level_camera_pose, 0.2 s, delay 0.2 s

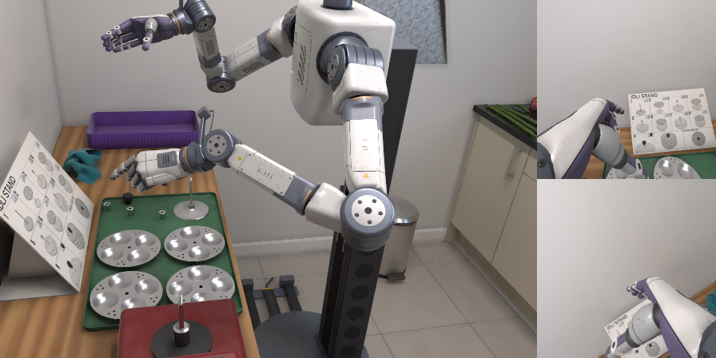R -338 307 1242, -35 35 -87, -93 -1 37, 96, tips 15 -12 123, 21 106 124, 4 106 125, -13 107 122, -28 104 102. L -253 537 961, -49 76 42, 85 31 43, 72, tips 15 12 123, 15 -105 124, 6 -44 75, -10 -40 67, -21 -39 60. Base. Camera 862, 3 48 88, 100 -6 0
R415577560465535413407499537096t500500500i500500500m500500500r500500500l500500500 L437634490451576542585531543072t500500500i500500500m500500500r500500500l500500500 B500500500

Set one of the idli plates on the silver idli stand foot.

R416577560 L453662505475580555596511527072i500500501
